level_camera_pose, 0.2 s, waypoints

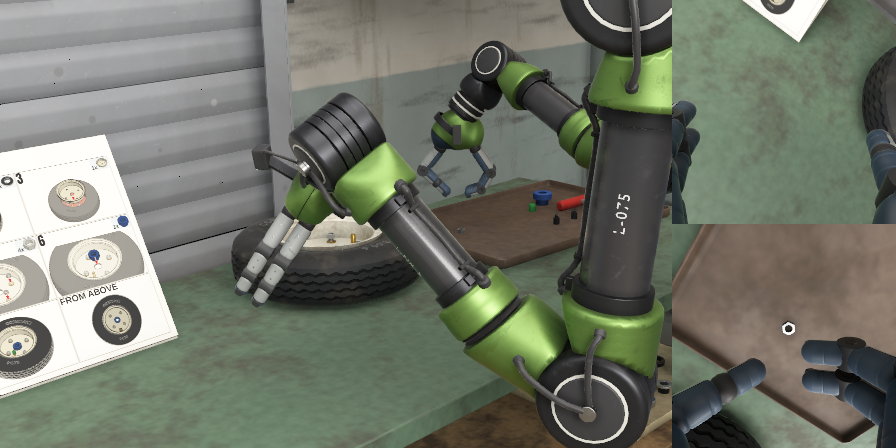R 195 432 1582, 0 100 0, 99 0 -16, 24, tips 0 -21 130, 12 20 130, -12 20 130. L -83 353 1050, -46 81 36, 37 -20 91, 126, tips 0 75 146, 12 -74 146, -12 -74 146. Base. Camera 505, -1 29 96, 100 4 0
R549608645500600500599500484024t500500500i500500500m500500500 L479588512454581536537480591126t500500500i500500500m500500500 B500500500

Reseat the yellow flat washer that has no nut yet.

R549608645500600500599500484040t500486511i500513511m500514511 L479588512454581537537480591126t500499500
